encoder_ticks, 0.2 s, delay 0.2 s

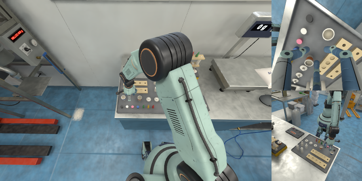R joints -32 42 101 -8 32 38, 410 271 84, -1 -2 -100, 100 2 -1, 46, tips 0 -31 146, 27 15 146, -27 15 146. Torso joints 286. Base. Camera 40 212 781, 52 2 -86, 3 -100 0
1683,2527,3197,1953,2410,2480,46,0,-31,146,27,15,146,-27,15,146,286,0,0,2048

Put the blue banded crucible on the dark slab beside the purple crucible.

1629,2589,3098,1958,2447,2526,47,0,-31,146,27,15,146,-27,16,146,286,0,0,2048
